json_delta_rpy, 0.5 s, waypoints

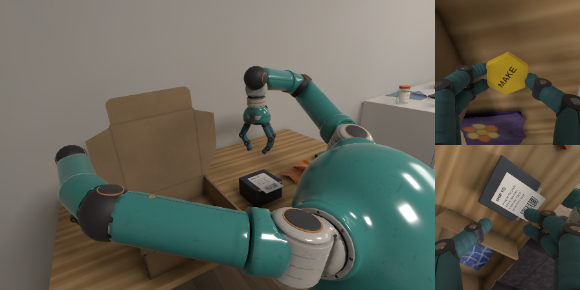R 365 -142 1008, 0 0 -100, -99 -14 0, 40, tips 0 -29 145, 12 28 146, -12 28 146. L 673 308 878, 7 -6 -100, 65 76 0, 45, tips 0 30 145, 12 -32 147, -12 -32 146. Base. Camera -6 556 1362, 57 -73 -39, -81 -58 -9

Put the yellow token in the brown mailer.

{"right": {"position": {"x": -0.1, "y": 0.0, "z": 0.0}, "thumb": {"thumb_x": 0.0, "thumb_y": -0.6, "thumb_z": -0.3}, "index": {"index_x": 0.0, "index_y": 0.3, "index_z": 0.0}, "middle": {"middle_x": 0.0, "middle_y": 0.9, "middle_z": 0.2}}, "left": {"position": {"x": -33.7, "y": -4.1, "z": 45.4}, "rotation": {"roll": 1.2, "pitch": 0.5, "yaw": -2.6}, "grip": 0.24, "thumb": {"thumb_x": 0.0, "thumb_y": -15.3, "thumb_z": -4.4}, "index": {"index_x": 0.0, "index_y": 12.7, "index_z": -2.3}, "middle": {"middle_x": 0.0, "middle_y": 13.9, "middle_z": -3.0}}}
